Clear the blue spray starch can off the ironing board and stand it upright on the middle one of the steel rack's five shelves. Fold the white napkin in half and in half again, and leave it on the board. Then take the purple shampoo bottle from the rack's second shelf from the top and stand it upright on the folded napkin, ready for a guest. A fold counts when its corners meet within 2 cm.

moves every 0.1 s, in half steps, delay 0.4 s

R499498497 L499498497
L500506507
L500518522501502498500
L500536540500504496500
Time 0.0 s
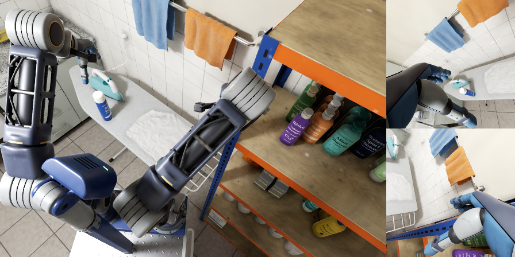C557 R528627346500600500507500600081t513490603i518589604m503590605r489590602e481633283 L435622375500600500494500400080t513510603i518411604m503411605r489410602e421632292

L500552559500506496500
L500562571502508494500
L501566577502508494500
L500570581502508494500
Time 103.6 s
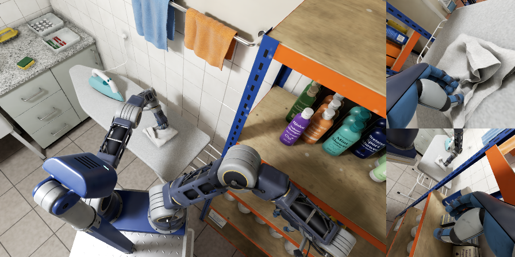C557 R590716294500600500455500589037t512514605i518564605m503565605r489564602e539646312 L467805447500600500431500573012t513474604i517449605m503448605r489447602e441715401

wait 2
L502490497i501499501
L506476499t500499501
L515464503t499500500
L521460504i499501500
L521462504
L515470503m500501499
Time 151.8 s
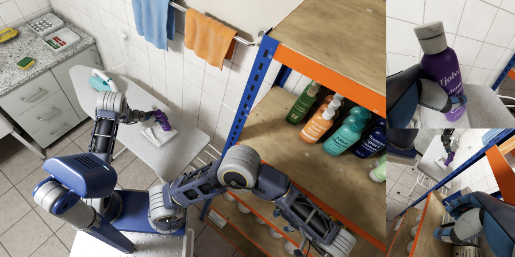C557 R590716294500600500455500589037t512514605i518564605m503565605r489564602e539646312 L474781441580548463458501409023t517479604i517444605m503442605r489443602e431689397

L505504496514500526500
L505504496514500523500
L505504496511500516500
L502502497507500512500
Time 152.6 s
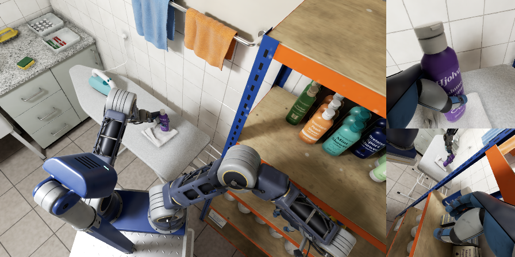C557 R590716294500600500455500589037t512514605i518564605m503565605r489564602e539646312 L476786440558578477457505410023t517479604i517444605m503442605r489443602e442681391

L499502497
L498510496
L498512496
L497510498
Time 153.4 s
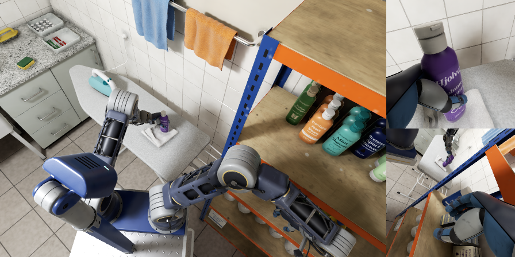C557 R590716294500600500455500589037t512514605i518564605m503565605r489564602e539646312 L476789440556579477457505410023t517479604i517444605m503442605r489443602e443683392

L499498497t500486496i500510497m500505498
Lt500495499i500504499m500502499
Lt500501500i500499500m500499500r500499500
Lt500503500i500497500m500497500r500496500
Lt500504500i500495500m500495500r500494500
Lt498517499i500482499m500484500r500486501
Lt497516500i500484500r500486500
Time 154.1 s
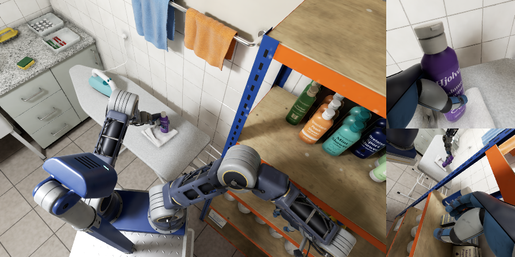C557 R590716294500600500455500589037t512514605i518564605m503565605r489564602e539646312 L476789440556580477457505410026t517480605i517443605m503441605r489443602e443683392

Lt497511500r500488500
hold
hold
Lt499500500
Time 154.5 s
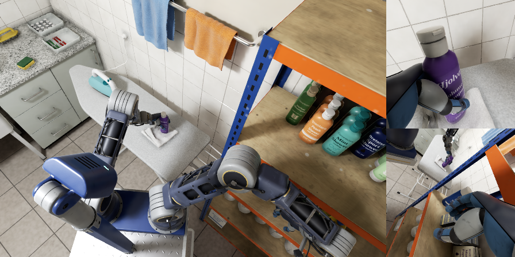C557 R590716294500600500455500589037t512514605i518564605m503565605r489564602e539646312 L476789440556580477457505410053t515494604i517428605m503428605r489430603e443683392

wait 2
L483494504t500501500i501498500m500498500r500498500
L466490512t500504500i501496500m500496500r500496500
L450488518i500496500r500496500
L441486522t500505500i500495500m500495500r500495500
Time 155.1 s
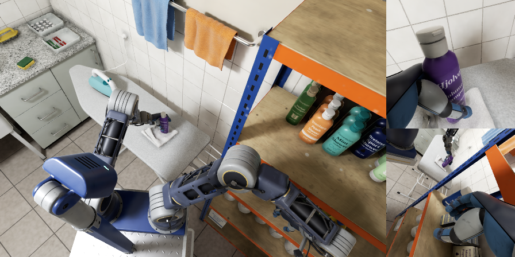C557 R590716294500600500455500589037t512514605i518564605m503565605r489564602e539646312 L476789440556580477457505410060t513497605i517425605m503424605r489424602e443683392

L437482521
L435478520t500504500i500496500m500496500r500496500
L433466519
L431452515e473480494
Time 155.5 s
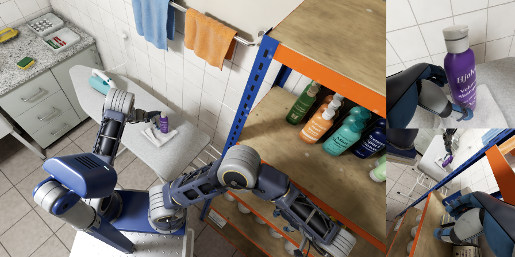C557 R590716294500600500455500589037t512514605i518564605m503565605r489564602e539646312 L466787444556580477457505410069t513502605i518420605m503420605r489420602e437683394

L434436507
L436426499
L441422495
L446428496
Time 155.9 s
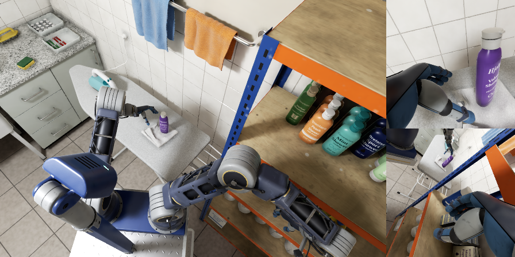C557 R590716294500600500455500589037t512514605i518564605m503565605r489564602e539646312 L452780448556580477457505410077t513506605i518416605m503416605r489416602e430680393

L460444496
L473462497
L487480499
hold
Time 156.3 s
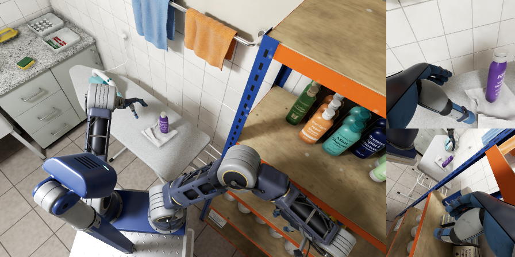C557 R590716294500600500455500589037t512514605i518564605m503565605r489564602e539646312 L439765448556580477457505410077t513506605i518416605m503416605r489416602e424671388

hold
hold
hold
hold
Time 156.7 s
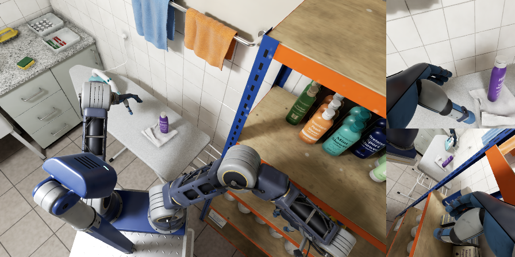C557 R590716294500600500455500589037t512514605i518564605m503565605r489564602e539646312 L436760448556580477457505410077t513506605i518416605m503416605r489416602e423668387

L501500498
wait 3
L502508489504502505500
L506520483507504512500
L515534474510506518500
L517544466513508525500e535496494
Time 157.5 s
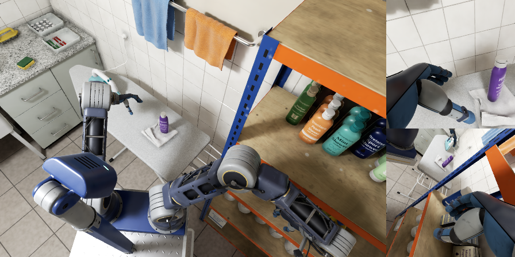C557 R590716294500600500455500589037t512514605i518564605m503565605r489564602e539646312 L436760448556580477457505410077t513506605i518416605m503416605r489416602e423668387

L520552461515508529500e543496492
L522554462516508531500
L521556459516508531500
L523558457516508531500
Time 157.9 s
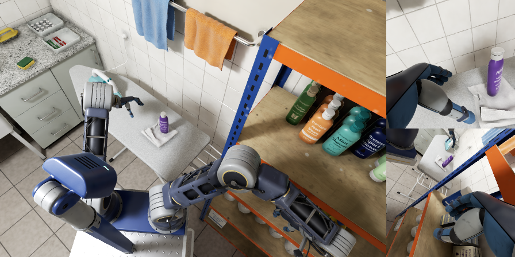C557 R590716294500600500455500589037t512514605i518564605m503565605r489564602e539646312 L437765445549585479454505411077t513506605i518416605m503416605r489416602e425667386

L523558457516510531500
L521558459516510531500
L517556463513508528500
L514552471510506521500
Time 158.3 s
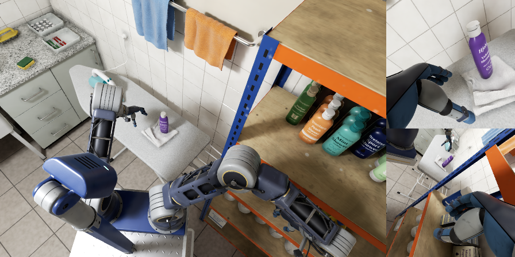C557 R590716294500600500455500589037t512514605i518564605m503565605r489564602e539646312 L442779436525596489447504415077t513506605i518416605m503416605r489416602e437667384

L506544483507504512500
L501536491
L497526493502500501500
L494520494
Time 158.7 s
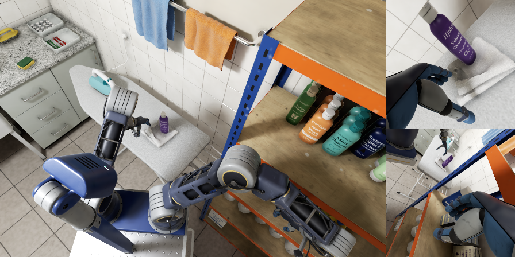C557 R590716294500600500455500589037t512514605i518564605m503565605r489564602e539646312 L446792429503600498441500419077t513506605i518416605m503416605r489416602e450673384

L493514493
L492510495
L493510493
L493510493
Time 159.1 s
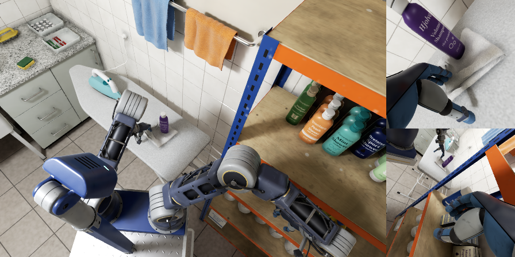C557 R590716294500600500455500589037t512514605i518564605m503565605r489564602e539646312 L446799427500600500440500420077t513506605i518416605m503416605r489416602e453680387

L493508493
L493506493
hold
hold
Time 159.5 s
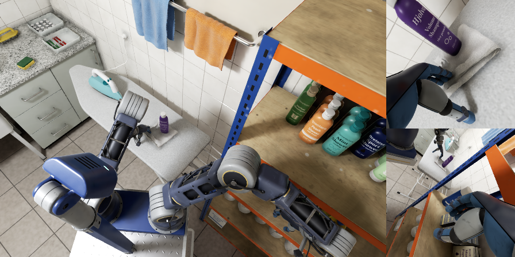C557 R590716294500600500455500589037t512514605i518564605m503565605r489564602e539646312 L444802426500600500440500420077t513506605i518416605m503416605r489416602e453682388

hold
L496500495
L493498493
L491498492
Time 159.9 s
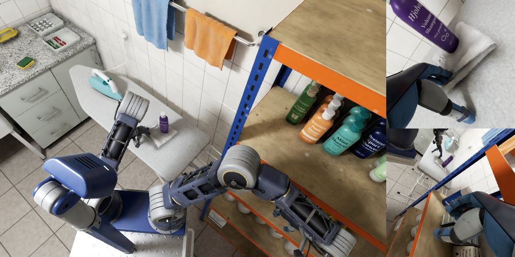C557 R590716294500600500455500589037t512514605i518564605m503565605r489564602e539646312 L443804425500600500440500420077t513506605i518416605m503416605r489416602e453683388

L493498493
hold
L497498498
hold
hold
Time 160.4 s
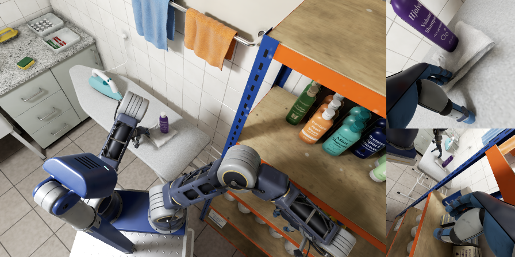C557 R590716294500600500455500589037t512514605i518564605m503565605r489564602e539646312 L442804424500600500440500420077t513506605i518416605m503416605r489416602e453683389

hold
hold
L498482499
L497466498
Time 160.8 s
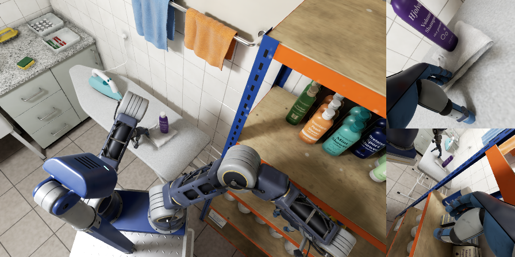C557 R590716294500600500455500589037t512514605i518564605m503565605r489564602e539646312 L442804424500600500440500420077t513506605i518416605m503416605r489416602e453683389

L496452500498500499500
L495444504496498495500
L491438518494496487500
L486438529491494477500
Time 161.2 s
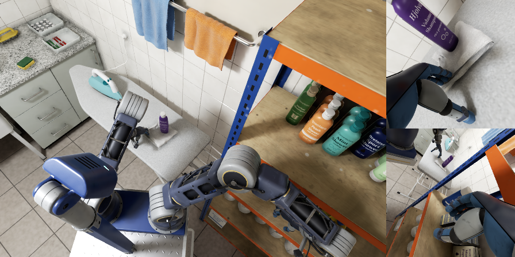C557 R590716294500600500455500589037t512514605i518564605m503565605r489564602e539646312 L442801424500600500440500420077t513506605i518416605m503416605r489416602e452680387

L483438537487494472500
L481440540485492471500
L480440542485492471500
L481442540484492469500
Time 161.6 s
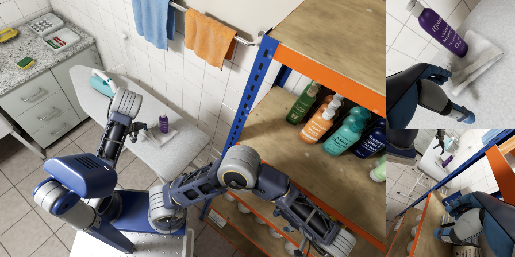C557 R590716294500600500455500589037t512514605i518564605m503565605r489564602e539646312 L441789427507600497442501418077t513506605i518416605m503416605r489416602e443670384

L481442540484492469500
L481444540486490470500
L483446537487490472500
L484452532487492475500
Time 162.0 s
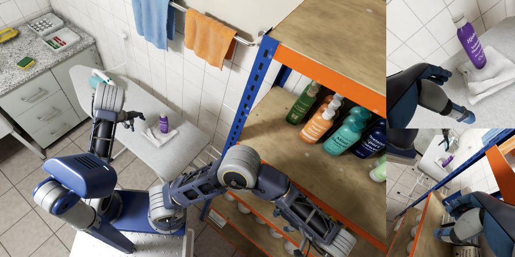C557 R590716294500600500455500589037t512514605i518564605m503565605r489564602e539646312 L437776436528595487447504415077t513506605i518416605m503416605r489416602e431666385

L487464525490496479500
L492476516494496487500
L498486506497498493500
L500494500
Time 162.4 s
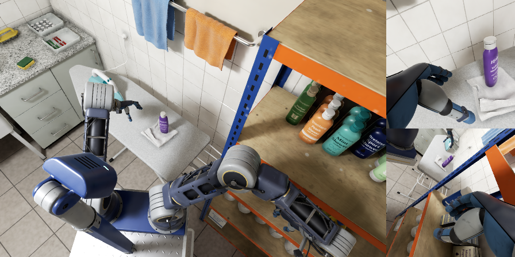C557 R590716294500600500455500589037t512514605i518564605m503565605r489564602e539646312 L434764444548585480454505411077t513506605i518416605m503416605r489416602e423667386

hold
hold
L504508493506502502500t500499500m500501500r500501500
L509520489514502504500t500494501i500503500m501503500r500504500
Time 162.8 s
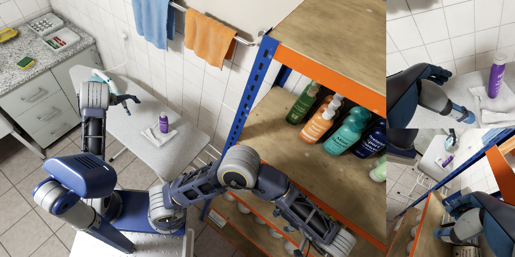C557 R590716294500600500455500589037t512514605i518564605m503565605r489564602e539646312 L433760447556580477456505410077t513506605i518416605m503416605r489416602e421668387

L515532484522504507500t500496500i500505500m500504500
L521542478528508508500t500496501i500502501m500502501r500505500
L526548474531510511500t500490501i500505501m500504501r500505500e515514510
L526550474535510513500t500492499i500508499m500505500e519520512
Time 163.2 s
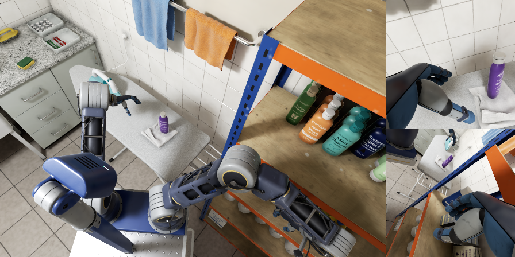C557 R590716294500600500455500589037t512514605i518564605m503565605r489564602e539646312 L434762446555581480455509411074t513504605i518417606m503417605r489417602e421668387

L525552473536508511500i500508499r500504500e516524515
L526554471536510511500t500495499i500507499m500509500r500504500
L526552474535510513500t500497500m500505500r500504500
L526552474535510513500t500496500i500505500m500505500r500505500
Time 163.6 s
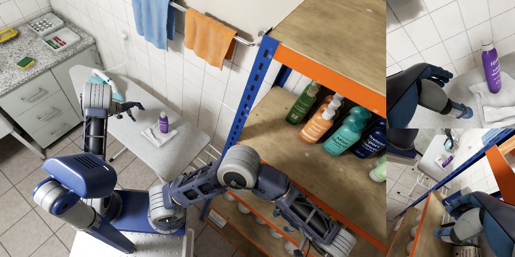C557 R590716294500600500455500589037t512514605i518564605m503565605r489564602e539646312 L439773442547588497448525418058t513494606i518424606m503422606r489423602e424671388

L526554474534510510500t500496500i500505500m500505500r500505500
L523554475532508509500i500505500m500505500r500505500
L517550480523506508500t500496500i500504500m500505500r500505500
L511546486516504505500t500498500i500502500m500501500r500505500e527554517
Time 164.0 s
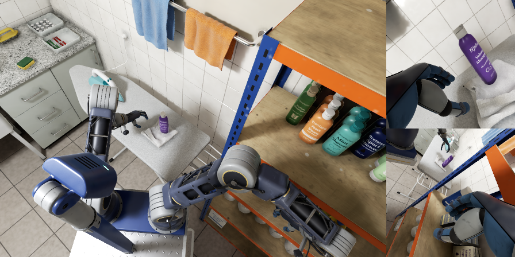C557 R590716294500600500455500589037t512514605i518564605m503565605r489564602e539646312 L445785437540590517440540430047t513490605i518431605m503429605r489428602e428678393

L505540492508502503500t500491498i500505499m500503499e537552512
L500534496t500497500i500503500m500502500e538546508
L500524500t500490498i500506499m500504499e530536505
L500516500t500500501i500500501m500504500r500503500e519524503
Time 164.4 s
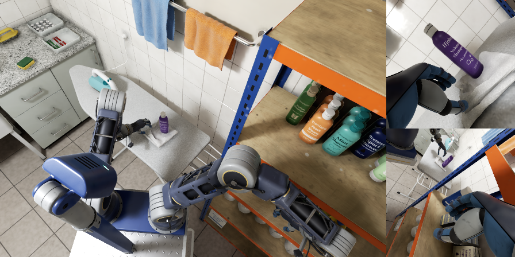C557 R590716294500600500455500589037t512514605i518564605m503565605r489564602e539646312 L449796434536588531435548441038t513486605i518436605m503434605r489434602e432690397

L498510496498500503500t500497500i500502500m500501500r500507500e512510500
L496504495497500505500t500501501m500503501r500505500e508500498
L497502498494500506500t500497499i500503499m500501500r500506500
L497502498493500507500t501490497i500507498m500504499
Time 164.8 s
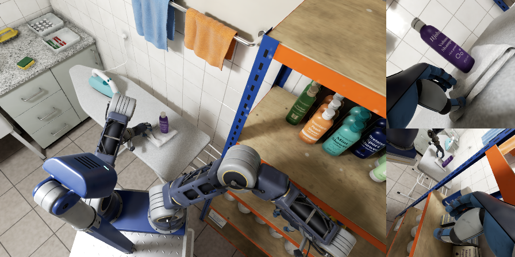C557 R590716294500600500455500589037t512514605i518564605m503565605r489564602e539645312 L449802434536588532435548442025t513478604i517441605m503438605r489437602e439698399

L497500498491500511500t501483494i500511497m500505498r500504500
L498500496491500511500t501484495i500510498m500505499
L499502497490500512500m500504499r500502500
L499502497489500514500t501495499i500504500m500504500r500503500
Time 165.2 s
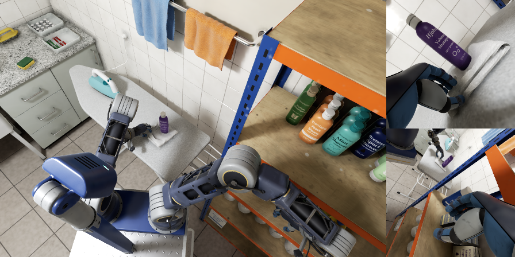C557 R590716294500600500455500589037t512514605i518564605m503565605r489564602e539645312 L449803433532590528432543440019t513474603i517444604m503441605r489444603e441697398

L499500497488500516500t500496499i500505499m500504500r500503500
L498500499488500516500t501495499r500503500
L500500500491500511500t501494498i499507498m500503500r500503500
L498498499t501496499i499506498r500503500
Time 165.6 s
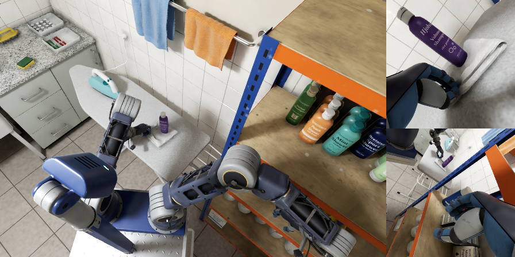C557 R590716294500600500455500589037t512514605i518564605m503565605r489564602e539645312 L448804433523595521429531437000t514460599i518452603m503446603r489447603e444693396

Lt500499501i499504499r500503500
Lt500502502i500503500m500500501r500503500
Lt500504502i500502500m500499501
Lt500502501r500502500
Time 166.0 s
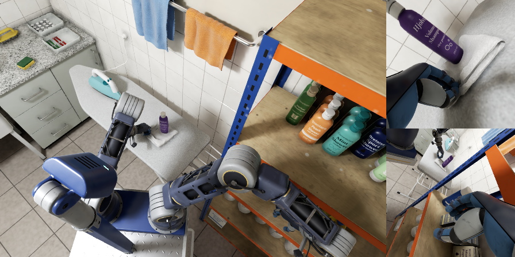C557 R590716294500600500455500589037t512514605i518564605m503565605r489564602e539645312 L448805433516598514427521435000t513459600i517453604m503450604r489451603e447691394

Lt500502501
L498494496t500502501i500501500
L498490496t500503501
L496488495t500503501i500499500r500501500
L496488495t500503501
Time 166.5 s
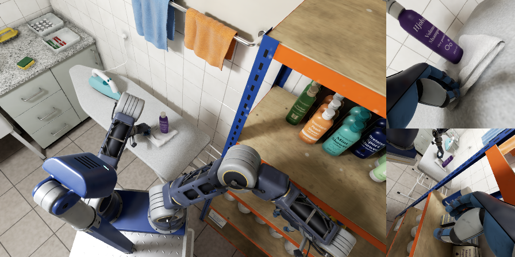C557 R590716294500600500455500589037t512514605i518564605m503565605r489564602e539645312 L448805433516598514427521435000t513463602i517454604m503450604r489455603e447691394

Lt500503501
L498496499
Lt500506501i500495501m500498501r500494499
hold
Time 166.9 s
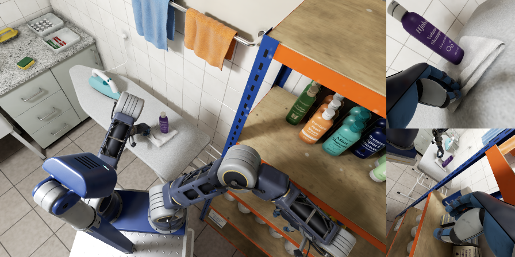C557 R590716294500600500455500589037t512514605i518564605m503565605r489564602e539645312 L447803432516598514427521435002t512466603i517453604m503450604r489455603e447689394

L498496499r500494500
L498482499r500496500
L496466500498500499500t500502500i500498500m500499500r500496500
L493452503497498498500
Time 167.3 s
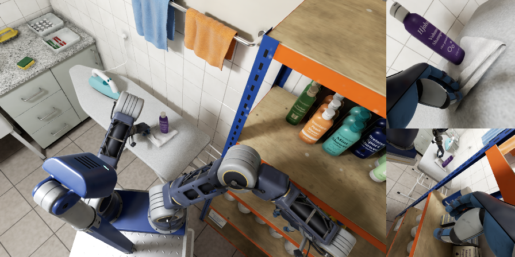C557 R590716294500600500455500589037t512514605i518564605m503565605r489564602e539645312 L447802432516598514427521435010t512471604i517449605m503449605r489452602e447689394

L489442510494496494500t500506500i500495500m500495500r500494500
L483438515486492489500m500495500
L477438521479490484500t500505500i500495500m500495500r500495500
L475440524477488480500t500506500i500494500m500494500r500495500
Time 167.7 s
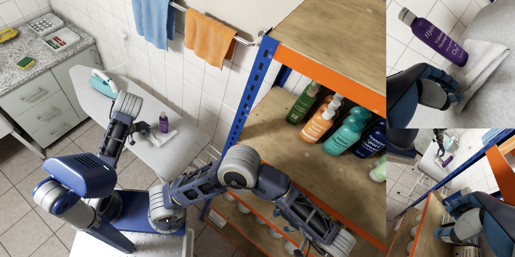C557 R590716294500600500455500589037t512514605i518564605m503565605r489564602e539645312 L446796433516598513427521435014t512474604i517447605m503448605r489447602e446683391

L474442526475486479500r500496500
L475444524475484479500t500508500i500493500m500492500r500493500
L475446524475484479500t500505500i500496500m500495500r500495500
L475446524474486478500t500509500i500492500m500492500r500492500
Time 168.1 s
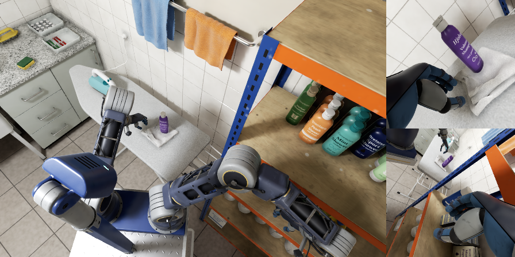C557 R590716294500600500455500589037t512514605i518564605m503565605r489564602e539645312 L443783437527596502435519427026t512480604i517441605m503441605r489440602e438674389

L475446524475486479500t500505500i500496500m500496500r500496500
L476448523477486480500t501509500i500491500m500492500r500492500e479496499
L480454520479488482500t501504500i500496500m500496500r500496500
L484466514483490486500t500506500i500494500m500494500r500494500
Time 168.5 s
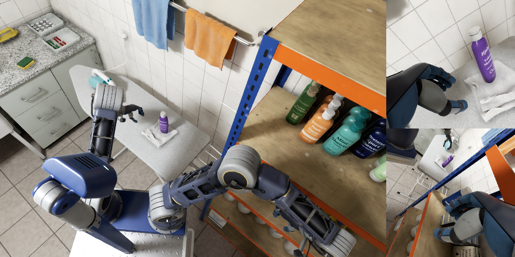C557 R590716294500600500455500589037t512514605i518564605m503565605r489564602e539645312 L438771442542590487446513417041t512488604i517434605m503433605r489433602e431670388

L489476510489494491500
L495486504t500503500
hold
hold
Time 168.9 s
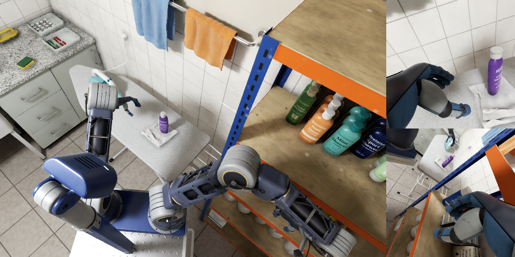C557 R590716294500600500455500589037t512514605i518564605m503565605r489564602e539646312 L434762446554581478455506411056t513495605i517426606m503426605r489426602e426669388

hold
hold
hold
hold
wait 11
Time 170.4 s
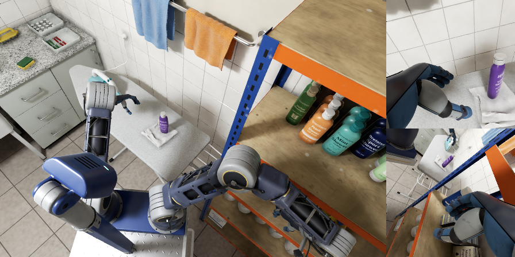C557 R590716294500600500455500589037t512514605i518564605m503565605r489564602e539646312 L433760447556580477456505410061t513498605i517424606m503424605r489424602e426669388

hold
